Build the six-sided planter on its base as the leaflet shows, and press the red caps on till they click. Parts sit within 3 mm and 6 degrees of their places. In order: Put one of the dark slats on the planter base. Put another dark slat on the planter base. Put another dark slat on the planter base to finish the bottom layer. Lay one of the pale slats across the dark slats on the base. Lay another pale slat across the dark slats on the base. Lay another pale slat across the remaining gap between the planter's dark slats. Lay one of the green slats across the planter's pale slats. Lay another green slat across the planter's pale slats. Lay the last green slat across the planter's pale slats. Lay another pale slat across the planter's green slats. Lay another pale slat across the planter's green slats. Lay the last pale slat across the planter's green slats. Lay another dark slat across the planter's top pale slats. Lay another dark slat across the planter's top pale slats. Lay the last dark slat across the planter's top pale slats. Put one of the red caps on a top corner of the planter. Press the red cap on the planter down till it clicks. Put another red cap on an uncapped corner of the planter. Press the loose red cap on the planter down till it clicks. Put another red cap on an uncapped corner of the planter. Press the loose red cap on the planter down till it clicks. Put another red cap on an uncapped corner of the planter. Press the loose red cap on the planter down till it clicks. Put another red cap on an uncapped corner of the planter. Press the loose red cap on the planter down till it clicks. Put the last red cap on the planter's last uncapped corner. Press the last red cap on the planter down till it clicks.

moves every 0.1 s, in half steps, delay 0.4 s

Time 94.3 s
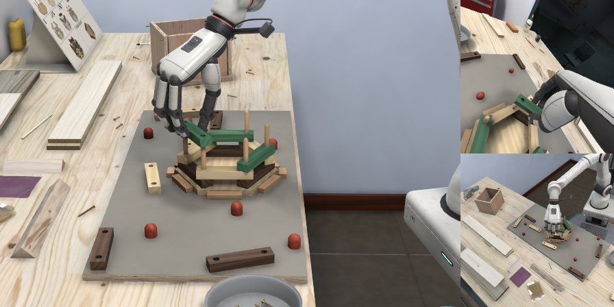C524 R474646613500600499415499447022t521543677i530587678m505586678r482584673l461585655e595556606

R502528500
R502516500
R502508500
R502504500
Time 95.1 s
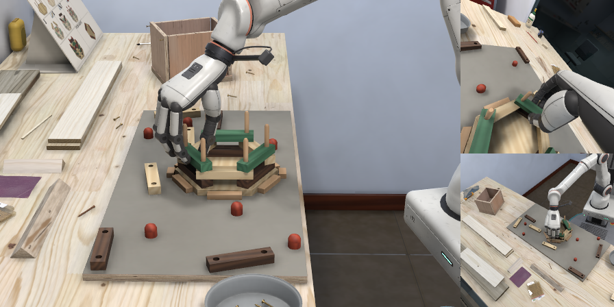C524 R474658613500600499415499447023t522542677i530588679m505587678r483585673l461585655e591557607

R502500500t500499500i500501500m500501500r500501500l500501500
Rt500498500i500502500m500502500r500502499l500502500
R502494500i500502499m500503499r500503499l500503500
R502486500t500497500i500503500m500503500r500503500l500503500
R502470500t500494500i500508500m500508500r500511500l500511500
R502452500t500495500l500512500
R500426498l500510500
R492414499500504500500m500502501
R454442499500516500500r500501500
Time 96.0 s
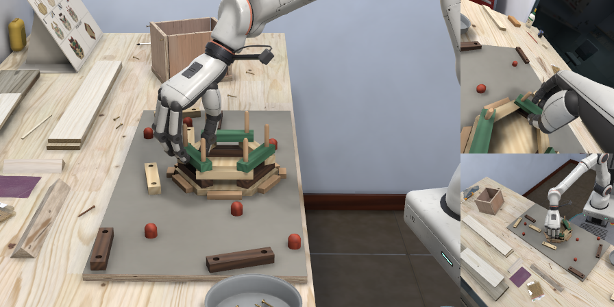C524 R474656613500600499415499447029t522539677i530591678m505590677r483588673l461589655e592556607

R418490499500528500500
R412540496502532498500
R428568497502530500500
R452580497502524504500
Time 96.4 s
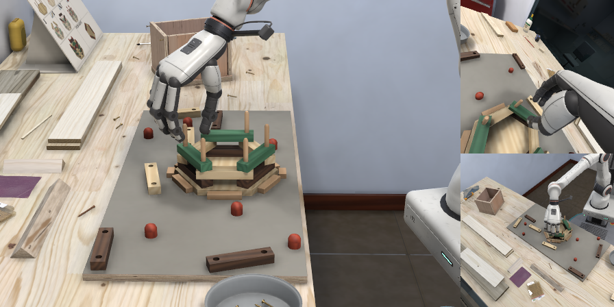C524 R472641613499600499414498450040t522535677i530597678m505597678r483597672l461600655e594556606

R474578500502516506500
R490564499500510504500
R498548500
R500528500
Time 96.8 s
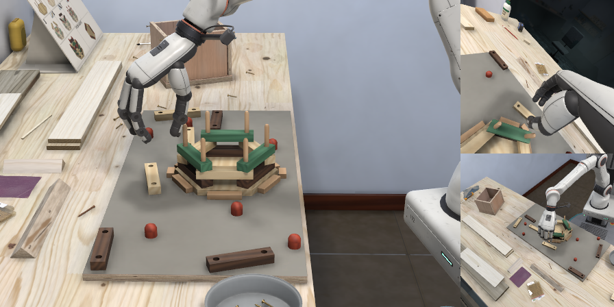C524 R454652612501600499404501472040t522535677i530597678m505597678r483598672l461601655e581561606

R502516500502500502500
R502508500
R502504498
hold
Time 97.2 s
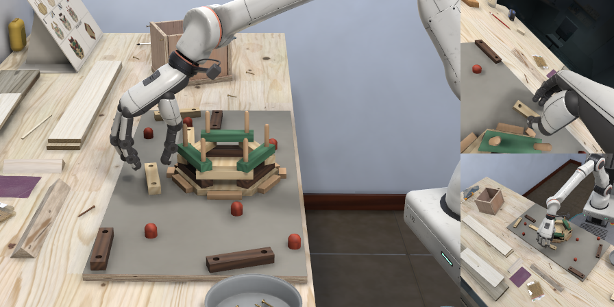C524 R452663612500600499403500476040t522535677i530597678m505597678r483598672l461601655e578563606

hold
hold
R502518500t500506500i500494500m500494500r500495500l500494500
R502534500t500511500i500489500r500489500l500489500
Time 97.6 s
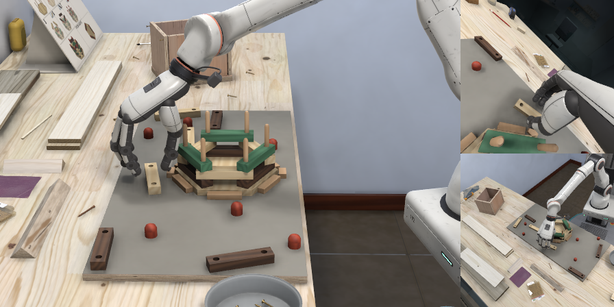C524 R452665612499600500403499476040t522535677i530597678m505597678r483598672l461601655e578563606

R502534498t500505500i500495500m500494500l500495500
R502518500t500505500i500495500m500494500r500495500l500495500
R504508500t500503499m500499499r500496500l500495500
Rt500509497i500494498m500499498
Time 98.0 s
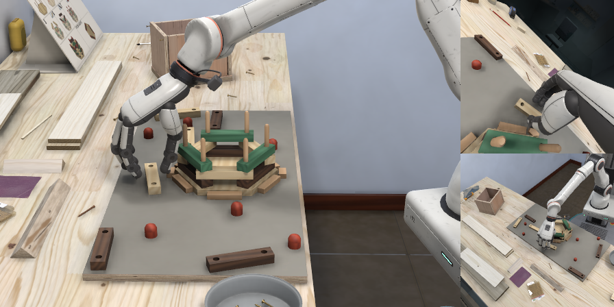C524 R452669612500600500403500476029t522541677i530591678m505592678r483593673l461595655e576564607

Rt501515495i499491497m501498498
Rt501514496i499492497
Rt501515496i499492498r500498499
R502502500t501515496r500497499
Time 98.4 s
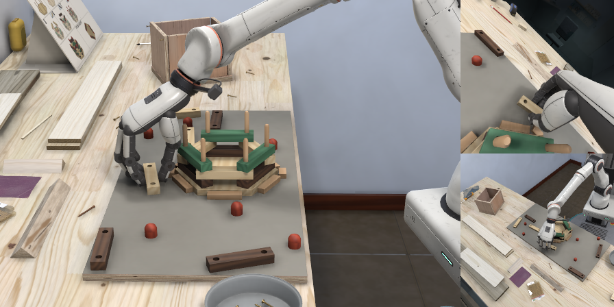C524 R452671612499600500403499476023t522544676i530588678m505589677r482586673l461588655e576564607

R502484500i500491498m500498500
R502460500t501516496i500491497r500498499l500499500
R508426503500496500500
R516406503500492500500
R530400508500492500500t501514496m500497499
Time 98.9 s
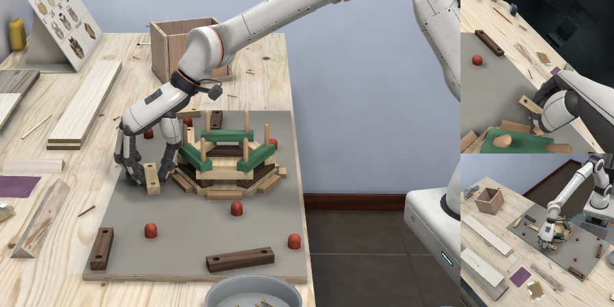C524 R452671612499600500403499476021t522545676i529588678m506588677r482585673l461587655e576564607

R545400513500490500500
R561408516500488500500
R573420521500486498500
R583436521500486496500
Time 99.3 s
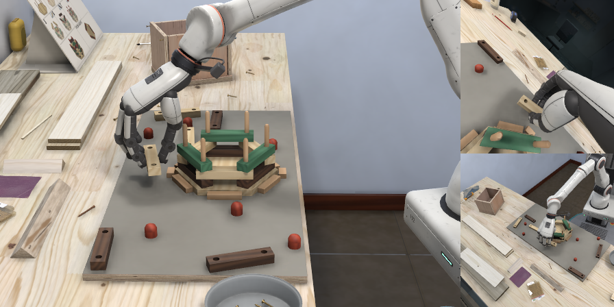C524 R454655612499600500404499473021t522546676i530588678m506588677r482586672l461586655e584560606

R591446524498486496500
R599460526498484498500
R600474528498484498500
R606488531500484496500t501513497
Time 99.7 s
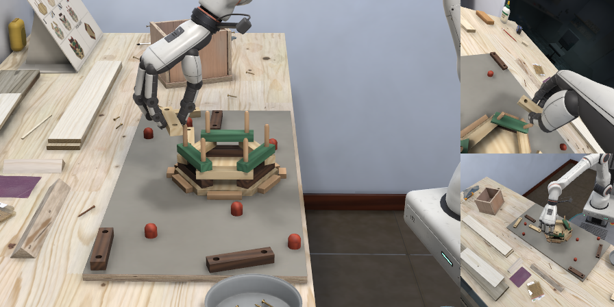C524 R468636616498600500407498464021t522546676i530588678m506587677r482586672l461586655e598554604

R602502529500486494500
R589522524500488494500
R571536519498490496500
R545540513t500512496i500492498m500498499
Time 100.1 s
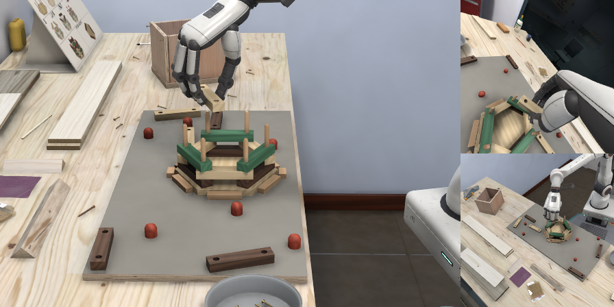C524 R489628622497600500411497454021t522546676i530588678m506587677r482586672l461586655e613551601

R522536505500498496500
R508528503t500511497
R502516500t500512497
R500508500t501513496i499491497
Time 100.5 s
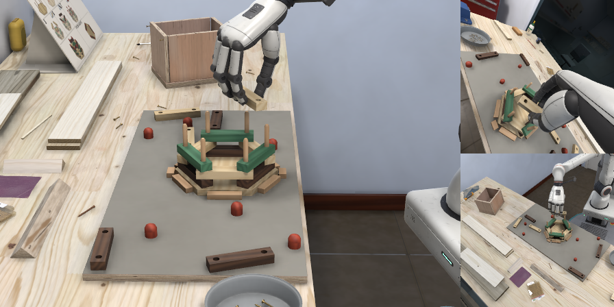C524 R507635627497600499416497447021t522545676i530588678m506587677r482585672l461586655e620551598

R502506500t501515496m500497499
R502504500
Ri500490497
hold
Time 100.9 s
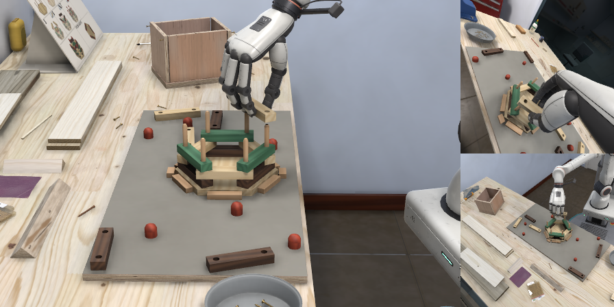C524 R508639628499600499416498446021t522545676i530588678m506587677r482585672l461586655e619551598

hold
hold
R500502500500500498500
R500504500
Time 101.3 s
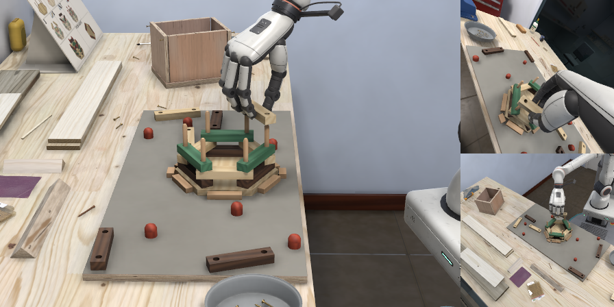C524 R508640628499600500416499446021t522545676i530588678m506587677r482585672l461586655e619551598

R500506500500500498500
R500508500
R500512500
R502514500
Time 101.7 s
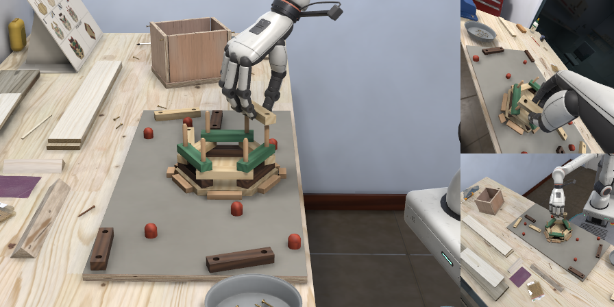C524 R508640628500600500416500446021t522545676i530588678m506587677r482585672l461586655e619551599

R502520500
R500528500
R500538500
R502542500
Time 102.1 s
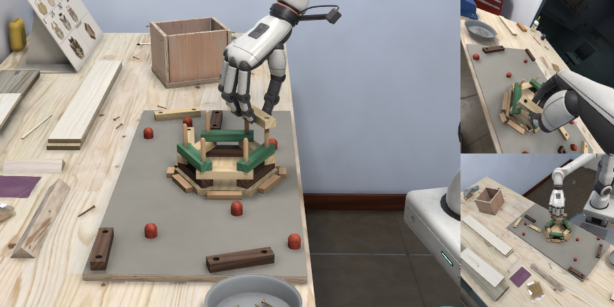C524 R508643628500600500416500446021t522545676i530588678m506587677r482585672l461586655e618551599

R502530500
R502518500
R500508498
R500506500
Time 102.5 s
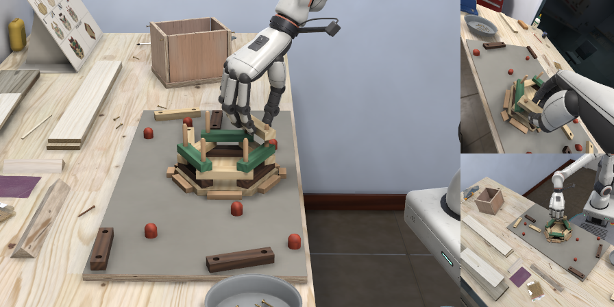C524 R508651628501600499416500446021t522545676i530588678m506587677r482585672l461586655e616551601

hold
hold
Rt500507498i499495499m500498499r500499500
R502500500t499500500i500499500m500499500r500499500
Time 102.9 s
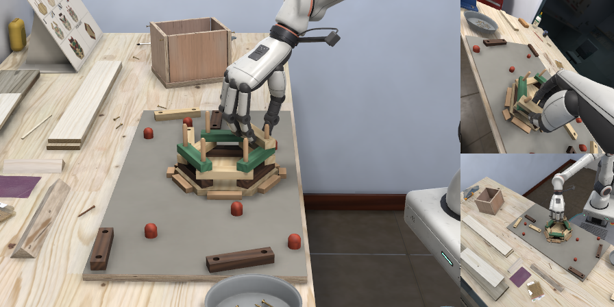C524 R508653628500600500416500446021t522545676i530588678m506587677r482585672l461586655e615551601

Rt500499500i500501500m500501500r500501500l500501500
Rt500499500i500502500m500502500r500502500l500502500
R500496500t500499500i500502500m500503500r500503500l500503500
R500488500t500498500i500503500m500503500r500503500l500503500
R500474500t500493500i500506500m500507501r500510500l500511500
R500458500t500494500i500506500l500512500
R498436502500502500500m500505501r500507500
R491424509500504500500m500502500l500503500
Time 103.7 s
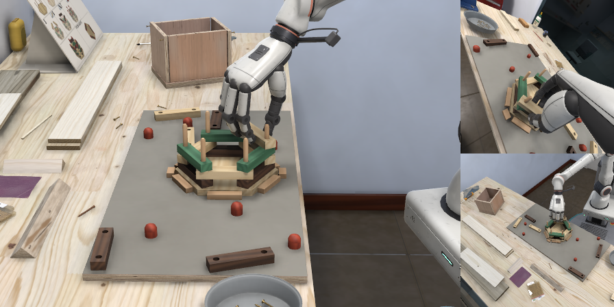C524 R508653628500600500416500446026t522542676i530590678m506590677r482588672l461589655e615551601

R466440532500510500500
R442464554500518500500
R430488564500520498500
R428504565500520500500
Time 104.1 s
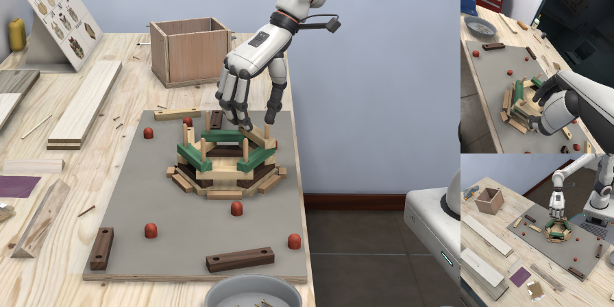C524 R507640629500600500415500447039t522536676i530597678m506597678r482598672l461601655e618551599

R428518565500522502500
R430528566502522502500
R432538562502522502500
R436546558502520504500
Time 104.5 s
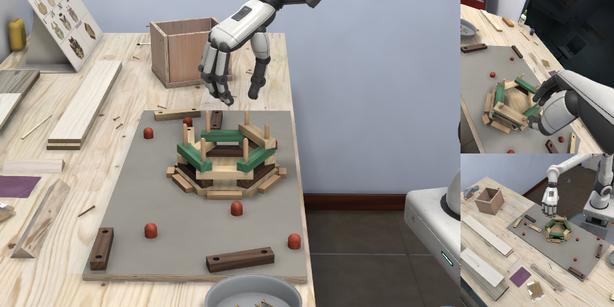C524 R495635640501600500409501458039t522536676i530597678m506597678r482598672l461601655e606553607

R443556552502520504500
R451564543504518504500
R464568532504514504500
R479564521502508504500
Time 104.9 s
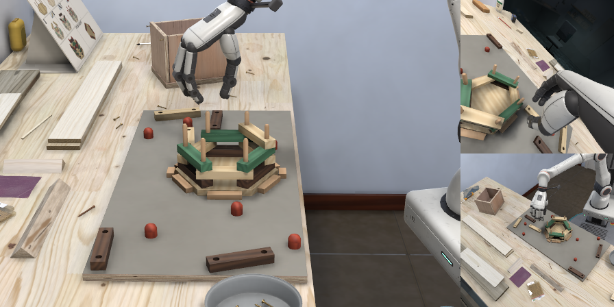C524 R479642654502600499404501474039t522536676i530597678m506597678r482598672l461601655e593558616

R491552509502504504500
R498538504
R500524500
R502514498
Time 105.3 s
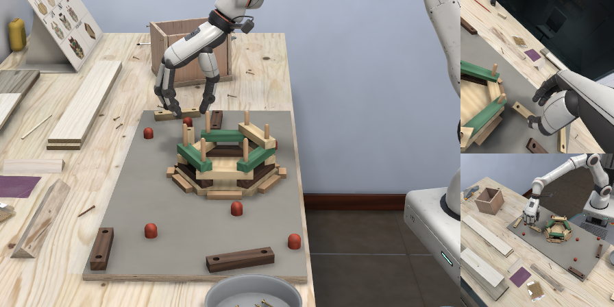C524 R469656663501600499401501485039t522536676i530597678m506597678r482598672l461601655e584563621

R502506498
R502502498
hold
hold
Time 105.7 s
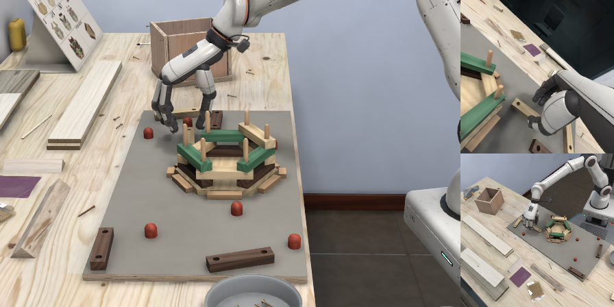C524 R468664664500600499401500486039t522536676i530597678m506597678r482598672l461601655e582564622

hold
hold
hold
R502498498
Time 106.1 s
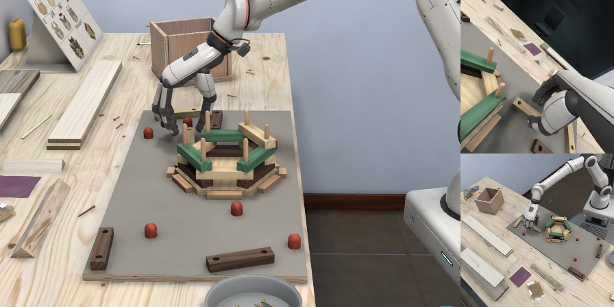C524 R468665664499600500401499486039t522536676i530597678m506597678r482598672l461601655e582564622

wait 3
R500516498500502498500t500505500i500494500m500495500r500495500l500494500
R500532498t500510500i500489500m500490500r500489500l500489500
R502532498t500504500i500498500m500499500r500494500l500494500
R502518500t500499500i500498500m500499500r500499500
R502508500t500499500i500498500r500497500l500497500
Rt500506499i499494499m500496500r500497500l500497500
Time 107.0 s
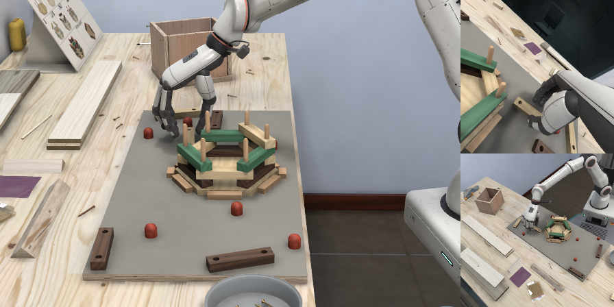C524 R468668663501600500401501487029t522541676i530591678m506592678r482592673l461595655e581565623

R504504498502500500500t501514497i499492498m500495499
Rt501517495i499490497m500495498r500496500l500496500
Rt501514496i500489497
R504500500t501514496i500488497m500496499r501497499
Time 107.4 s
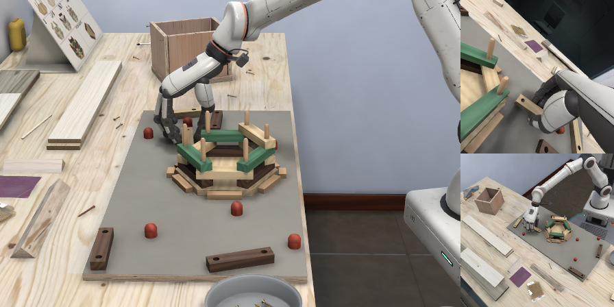C524 R468671663500600499401500487025t522543676i530589678m506590678r482588672l461590655e580565623

R504484500r501496499
R504462496500502500500r500497499
R503434486500512500500
R506420470500522500500t500513496i499490497
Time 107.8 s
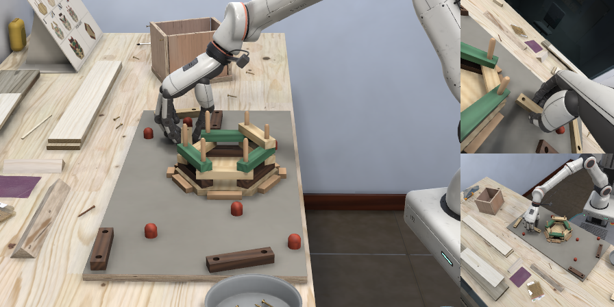C524 R468671663500600500401500487021t522546676i530588678m506588677r482586673l461586655e581565623

R511412455502528500500t500512497m500498499
R513414447502532500500i499491497
R514420441500534500500t500512497
R514428437500534498500t500512497
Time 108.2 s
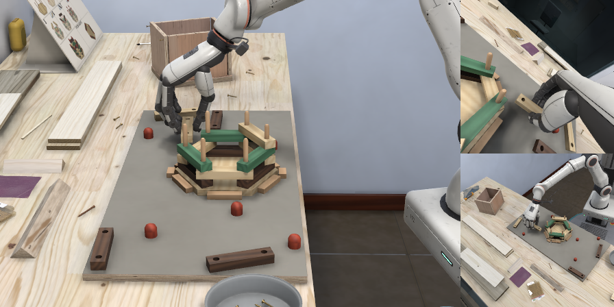C524 R468659660500600500400500496021t522545676i530588678m506587677r482585673l461586655e586561618

R514434431500534498500i500492498
R515442429502534500500m500499500
R516462431502530500500t500512497
R514486439500524498500
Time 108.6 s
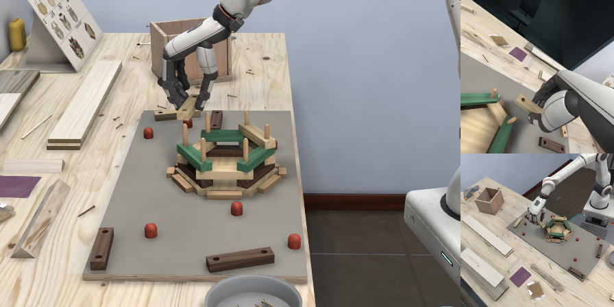C524 R471642648499600500402499522021t522545676i529587678m506587677r482585673l461586655e598555607

R509512460500516498500t500511497
R503526482500506498500t499510497
R502524494
R502514498i500493498
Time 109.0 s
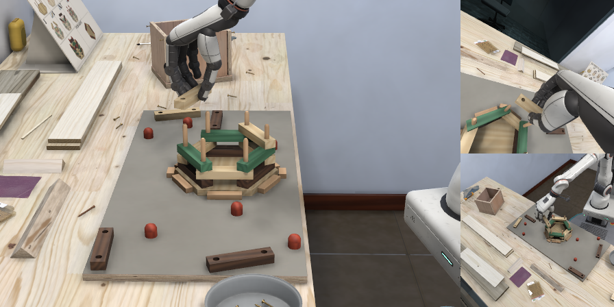C524 R475633634499600501410498544021t522545676i530588678m506588678r482585673l461586655e607552601

R502506500
R502506500
hold
hold
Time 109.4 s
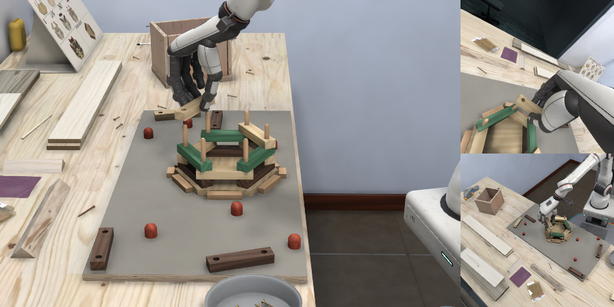C524 R475638631499600501412499547021t522544676i530587678m506587678r482585673l461586655e606552600

hold
hold
hold
R502502500498504500500
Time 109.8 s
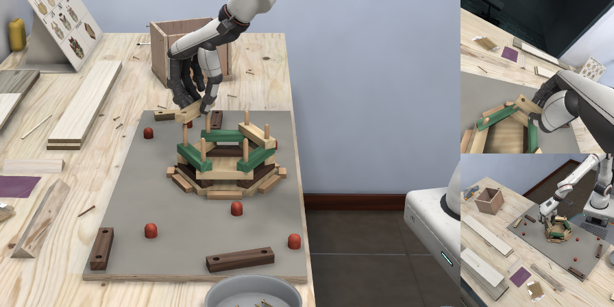C524 R475639631500600501411499546021t522544676i530587678m506587678r482585673l461586655e606552600

R504506500498506500500
R504508500500504500500
R502510500
R502514500
R502516500
R502520500
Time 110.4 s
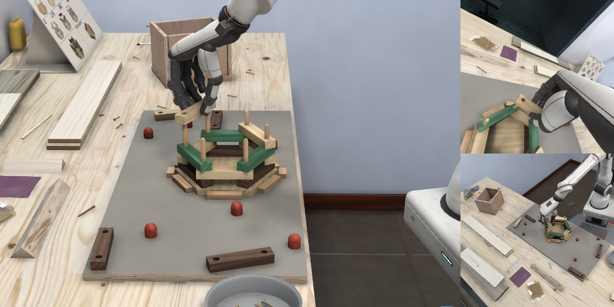C524 R475640631500600500413500549021t522544676i530587678m506587678r482585673l461586655e606552600

R502526500
R502536500
R502540500
R500532500
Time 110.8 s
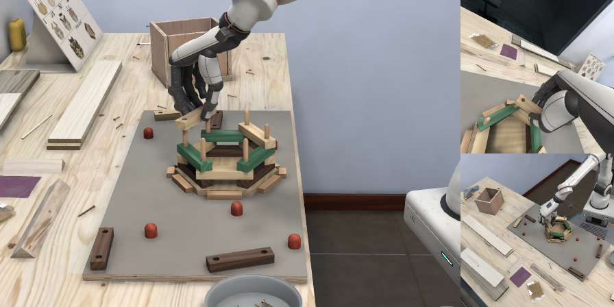C524 R475644631500600500413500549021t522544676i530587678m506587678r482585673l461586655e605553600

R500520498
R502510498
R502504500
hold
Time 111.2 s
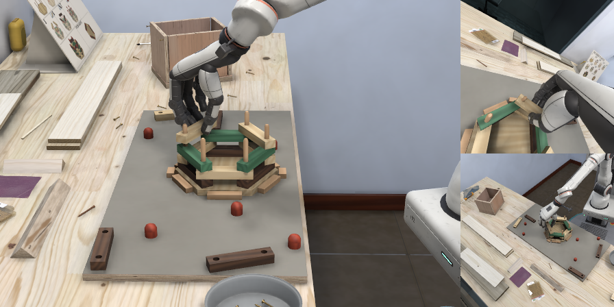C524 R475652631500600500413500549021t522544676i530587678m506587678r482585673l461586655e602553601

hold
Rt500505499i500496499r500499500
R502500500t500500501i500500501m500500501r500500501
Rt500499500i500501500m500501500r500501500l500501500
R502500500t500499500i500502500m500502500r500502499l500502500
R502496500t500498499i500502499m500503499r500503499l500503500
R502488500t500497500i500503500m500503500r500503500l500504500
R502472500t500493500i500508500m500507500r500510500l500511500
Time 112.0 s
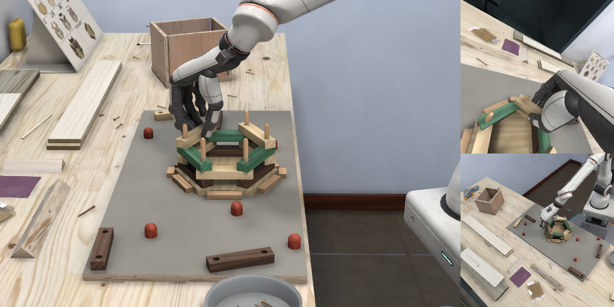C524 R475654631500600500413500549025t521542677i530589679m506588678r482586673l461587655e602553601

R502456502t500495500m500507500l500511500
R499436508500504500500t500497500
R497428522500510500500
R491450554500518500500
R487486585500524498500
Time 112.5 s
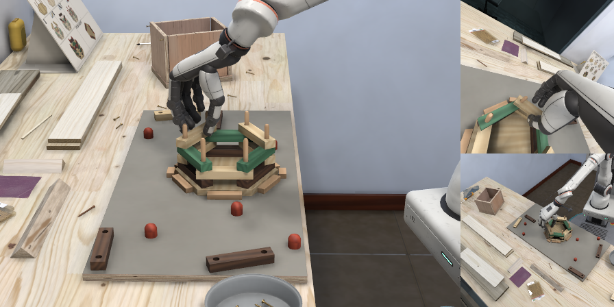C524 R475648631500600500413499549038t521537676i530596679m506595678r482596672l461598655e604553601

R484512599500526498500
R482520599500528500500
R482524597502530500500
R484528597502530500500
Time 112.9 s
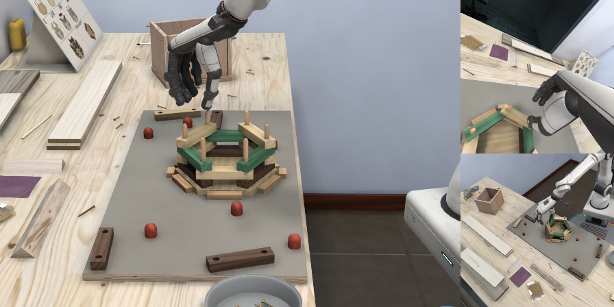C524 R473639645500600500421500562040t521536676i530598679m506597677r482597672l461600655e601553602

R484530595502530502500
R484532597504530502500
R484534595504528500500
R484536591502528500500
